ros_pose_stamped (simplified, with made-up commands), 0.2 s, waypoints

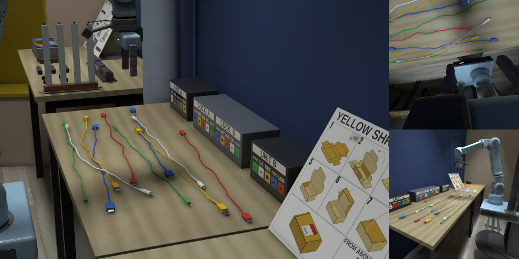R 453 139 295, 0 0 -100, 0 -100 0, 72. Base. Camera 122 -1270 608, 33 89 -32, 94 -34 0
pose: {position: {x: 0.4533, y: 0.1388, z: 0.2952}, orientation: {x: -1.000, y: 0.000, z: 0.000, w: 0.002}}
gripper: {position: 0.0720}
base: {forward: 0.0000, left: 0.0000, turn_left: 0.000}

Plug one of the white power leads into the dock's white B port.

pose: {position: {x: 0.4533, y: 0.1407, z: 0.2950}, orientation: {x: -1.000, y: 0.000, z: 0.000, w: 0.000}}
base: {forward: 0.0000, left: 0.0344, turn_left: -0.001}
